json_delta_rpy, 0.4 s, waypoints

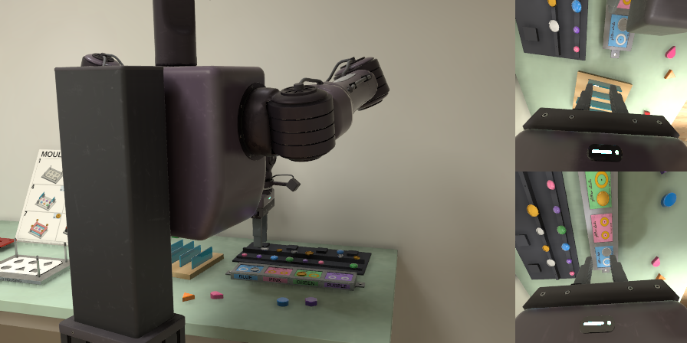R 421 42 94, 0 0 -100, -98 -22 0, 32. L 419 177 119, 0 0 -100, -98 -22 0, 31. Base. Camera -701 -565 497, 86 47 -18, 48 -88 -1

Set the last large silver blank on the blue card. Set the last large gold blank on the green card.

{"right": {"position": {"x": 141.3, "y": -63.1, "z": 26.1}, "rotation": {"roll": -0.3, "pitch": 0.1, "yaw": -2.1}}, "left": {"position": {"x": 121.8, "y": -68.5, "z": -0.2}, "rotation": {"roll": 0.0, "pitch": 0.0, "yaw": -2.3}}, "base": {"forward": -0.1, "left": -0.1, "turn_left": 0.0}}
